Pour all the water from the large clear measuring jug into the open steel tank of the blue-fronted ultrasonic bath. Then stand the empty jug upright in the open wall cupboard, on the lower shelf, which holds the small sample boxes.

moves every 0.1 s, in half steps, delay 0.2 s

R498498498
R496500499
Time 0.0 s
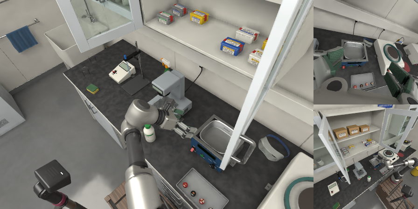C551 R519684373575564516535481408112

R490502503
R481510510502496498500
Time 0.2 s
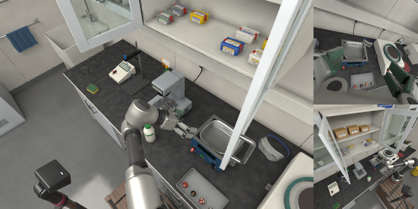C551 R519685373575564516535481409112

R470522516504494497500
R455534524505492495500
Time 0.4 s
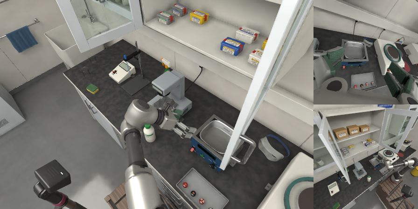C551 R518685374575564516536481409112

R439546533507492495500
R431556537507488495500
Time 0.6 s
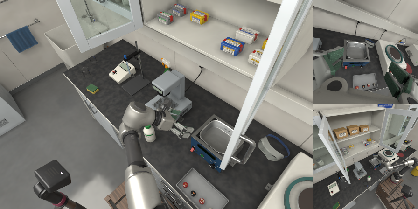C551 R514688376576562519538482409112

R424562541509486495500
R420564542509486493500
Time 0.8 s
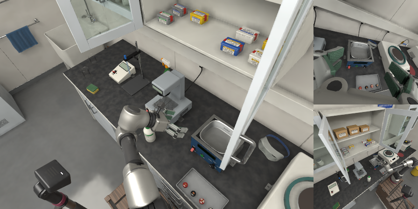C551 R508694379577560523540483410112

R420564542509486493500
R420566540509486495500
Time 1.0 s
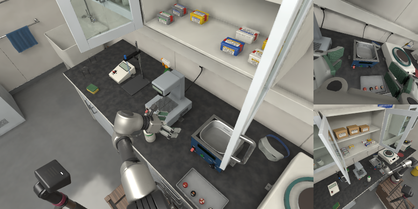C551 R500700384577557528544485412112

R418566538509486495500
R416566538509484495500
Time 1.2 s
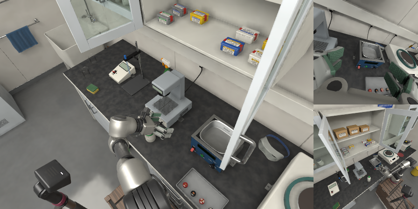C551 R492707388577554534548486413112

R418566538511484495500
R419566536511484495500
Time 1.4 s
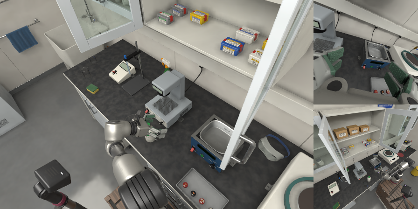C551 R484714392577551539551487415112

R417568534511484495500
R417568534509482495500
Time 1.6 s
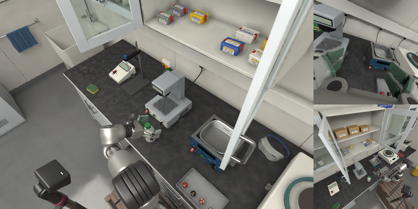C551 R476721396575548545556490418112

R419568532509482495500
R419568532511482495500
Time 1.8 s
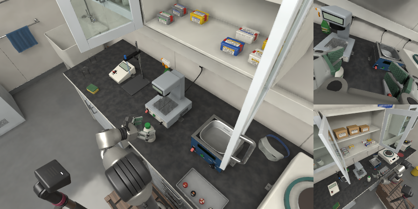C551 R467729400574544551560491420112

R420570530513482496500
R418570530511482495500
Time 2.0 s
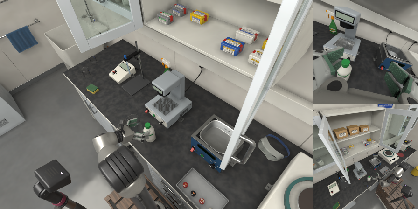C551 R459736403572541556564492424112

R420572530511482495500
R420572530511482495500
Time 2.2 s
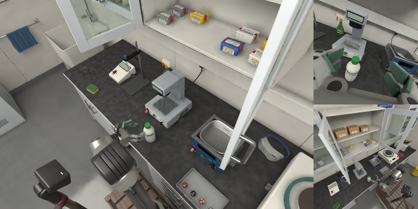C551 R451743407569537562569494428112

R422572528512480498500
R424570526512480498500
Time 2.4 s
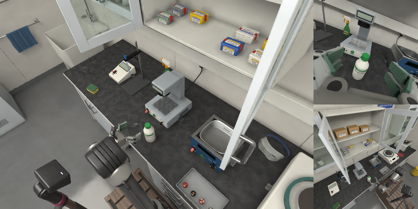C551 R442751410566533568573495431112

R430566525510482497500
R439556520508484497500
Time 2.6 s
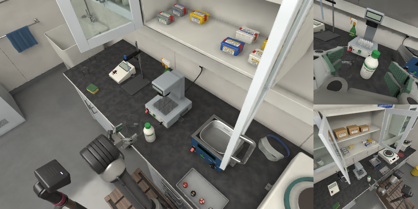C551 R434759413562529573577497436112

R450546516508486499500
R466532512506490499500
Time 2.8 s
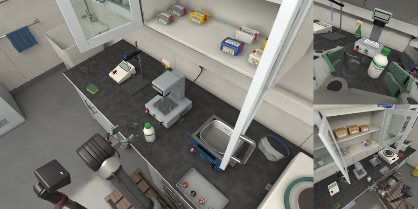C551 R427766416558526577580498441112

R481516508504494501500
R492506501
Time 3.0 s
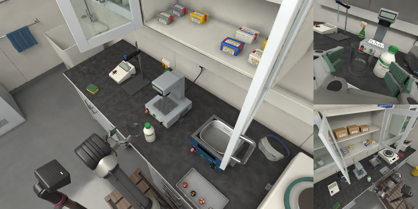C551 R423770417555523581583499444112

hold
hold
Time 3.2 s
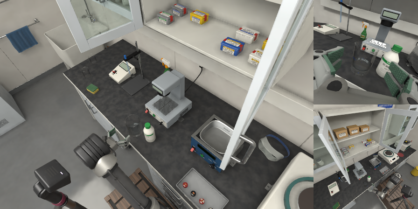C551 R421772418553522582584500445112

hold
R500496498
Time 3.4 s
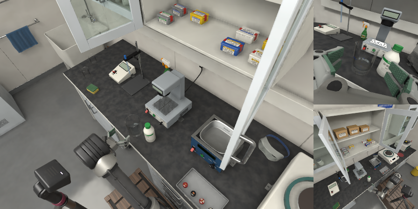C551 R421772418553523582584500445112

hold
R501494496
R501492496
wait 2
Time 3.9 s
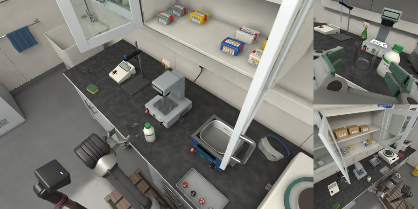C551 R421772418553523582584500445112

hold
R504502502502500498500
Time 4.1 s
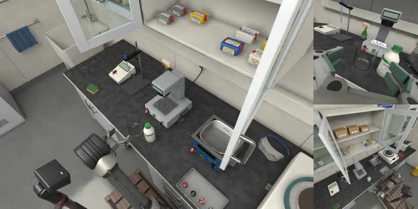C551 R421772418553523582584500446112

R509506509
R519516525504500497500
R527524538509500495500
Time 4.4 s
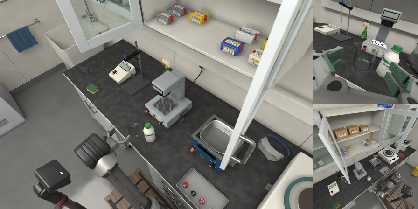C551 R421772419553522582584500446112

R536534551511500493500
R539536555513498492500
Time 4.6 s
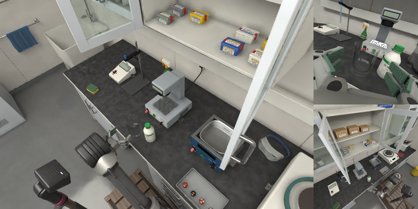C551 R423773421553521582584500445112

R537532553511498493500
R534526549509500495500
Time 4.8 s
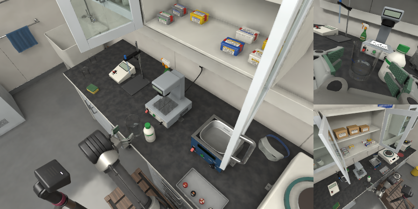C551 R427777426554516583584500445112

R529516542
R526508536502498498500
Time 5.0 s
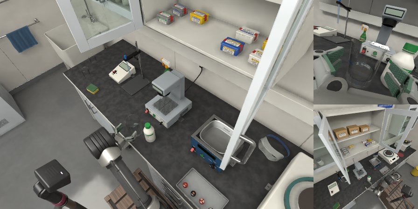C551 R431781432554511583584500446112

R522504531
R521504527
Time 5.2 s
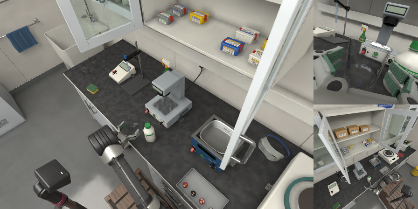C551 R434784437555509583584500445112

R514502520
R509498511
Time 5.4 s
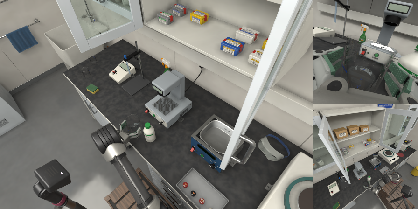C551 R436784441554509584584500446112

R503496504
hold
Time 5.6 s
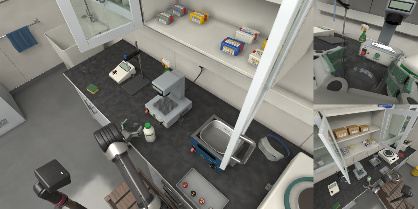C551 R438785443554509584584500446112

hold
R501496496502500500482
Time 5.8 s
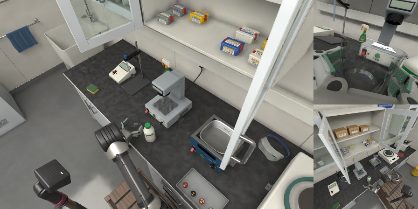C551 R439785444554509584584500446112

hold
hold
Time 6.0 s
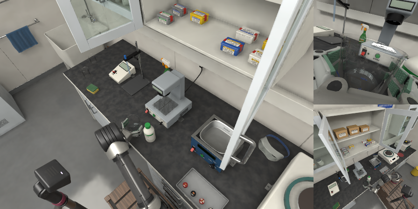C551 R439785444554509584584500446112

hold
hold
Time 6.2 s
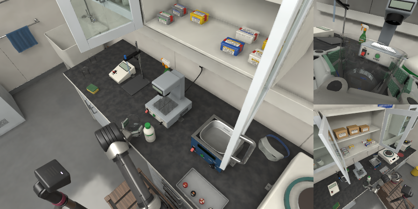C551 R439785444554508584584500446111

R500498498
hold
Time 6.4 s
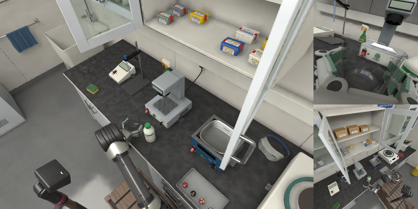C551 R439785444554508584584500446106

hold
R500492498
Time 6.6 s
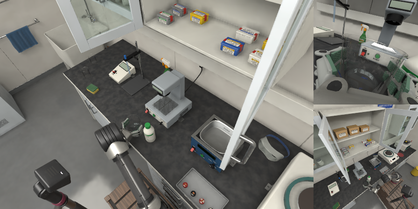C551 R439785444554508584584500446106

R500482498
R498462500500502500500
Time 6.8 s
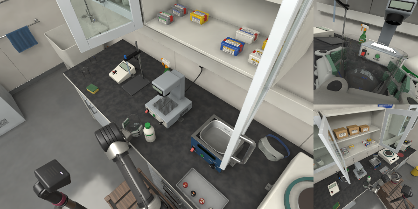C551 R439785444554508584584500446106

R496444501
R491422509500504500500
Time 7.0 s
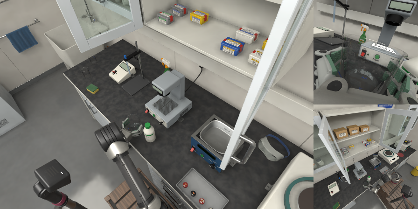C551 R439783444554509584584500446106

R490406515502504500500
R491392519502506500500
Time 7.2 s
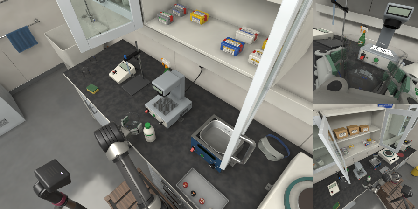C551 R438777445555509583584500445106

R497388520502506500500
R510388519502508500500
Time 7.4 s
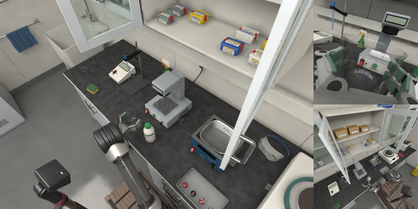C551 R437768447556509582583500444106

R525392513502508500500
R542398505500508500500
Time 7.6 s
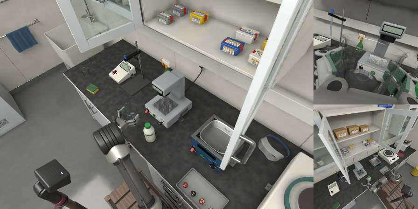C551 R437756450558509581581500442106

R557406495500510498500
R575420483500512498500
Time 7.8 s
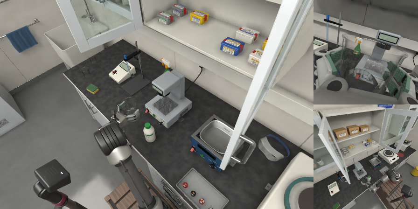C551 R440746451560509579579501439106

R586436475500512498500
R595452468500514500500
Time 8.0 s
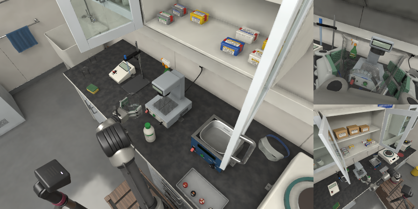C551 R447737451563508577577500436106

R600464462502516500500
R602478457504518502500
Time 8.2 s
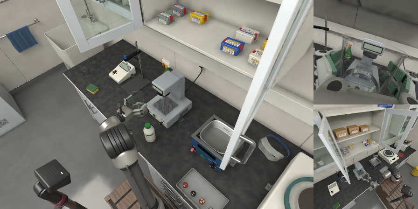C551 R456731448566508574575499433106

R607488455505518505500
R607496455507518505500
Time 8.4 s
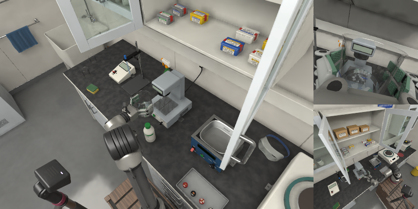C551 R467728444571508570571500429106

R607500455509520507500
R606504457513520508500
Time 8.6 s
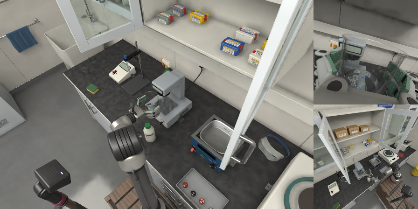C551 R478728440575508566566503425106

R608504461517520510500
R611506468521520513500
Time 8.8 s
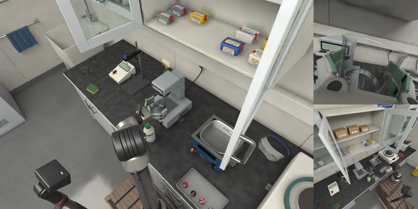C551 R489728435579508561561507421106

R612504474523522513500
R611504480526520514500
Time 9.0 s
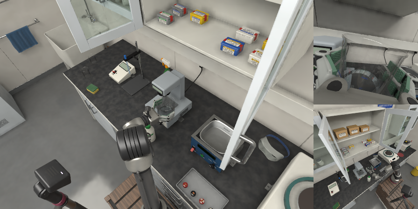C551 R501729432583507556555515418106

R610502488528520514500
R612500494530518514500
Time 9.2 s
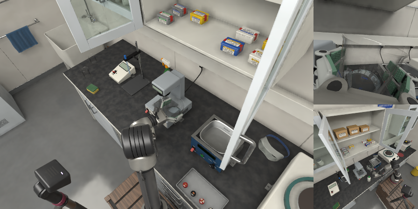C551 R512730429586506550547524415106

R611498498532518514500
R613498500533518512500
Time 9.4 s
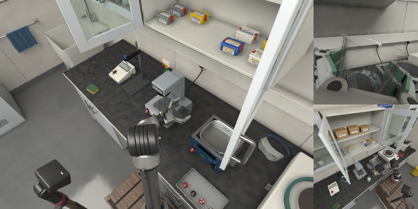C551 R524731428589506545540535416106

R613498502533516512500
R607496502531514512500
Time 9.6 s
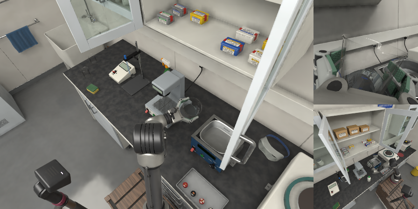C551 R536731428592505539533547418106

R597498500527514512500
R581498498521512509500
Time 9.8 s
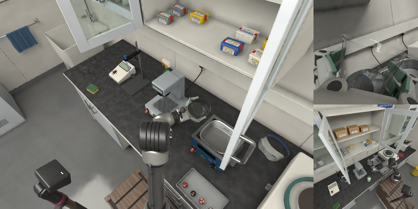C551 R548731429594505534526557422106

R563498498517508506500
R538496499511504506500
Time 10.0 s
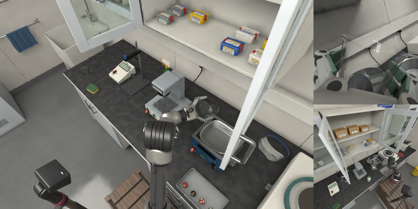C551 R558731429595505530520565427106

R520496499508504503500
R506496499
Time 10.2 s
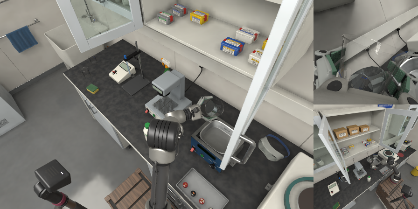C551 R564732428596506528516569430106

hold
hold
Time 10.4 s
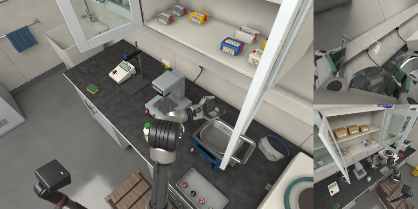C551 R565732428596506527515571431106

hold
hold
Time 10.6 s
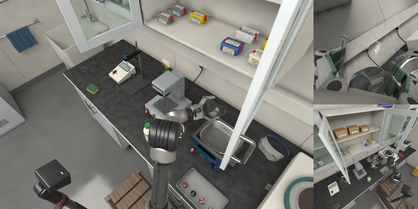C551 R566732428596506527515571431106

hold
R496496499
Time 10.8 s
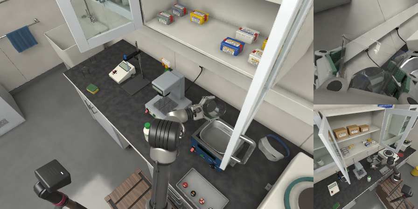C551 R565732428596506527515571431106

hold
hold
